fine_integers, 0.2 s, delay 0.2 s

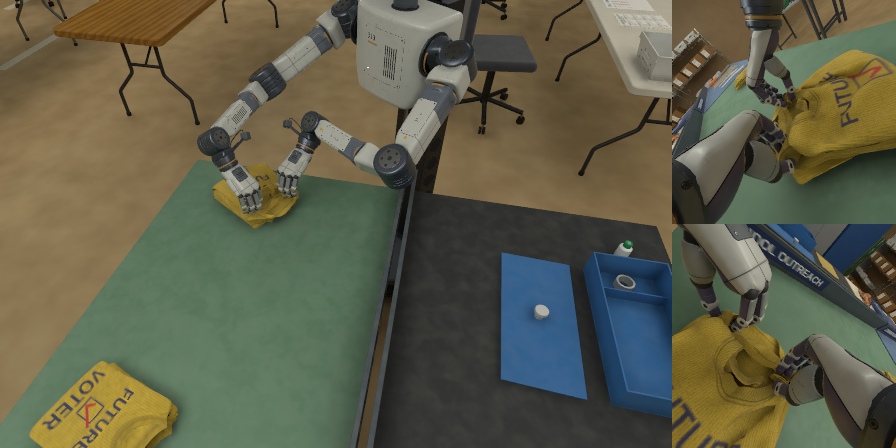R 631 -36 854, 0 0 -100, -17 99 0, 13, tips 15 33 125, 21 59 125, 4 62 125, -13 60 122, -28 61 109. L 502 -23 850, 14 2 -99, -97 -20 -14, 15, tips 15 -31 125, 21 -61 125, 4 -61 125, -13 -61 122, -28 -65 110. Camera 1078 882 1769, -46 -53 -71, -76 66 0
63081,-3587,85359,2608,-31305,48,1261,1524,3301,12460,2080,5889,12548,425,6236,12509,-1253,5976,12168,-2792,6122,10898,50226,-2262,84971,-23470,19196,-1400,1468,1515,-3123,12453,2096,-6121,12540,446,-6061,12523,-1280,-6114,12162,-2756,-6544,10962

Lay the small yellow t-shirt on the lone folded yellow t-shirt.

63165,-3874,85267,2600,-31288,71,0,1531,4099,12467,2082,4998,12560,425,5437,12522,-1255,5172,12174,-2705,5313,10901,50301,-2333,84875,-23470,19195,-1399,35,1518,-3869,12466,2098,-5240,12556,446,-5250,12531,-1282,-5309,12168,-2767,-5545,10965
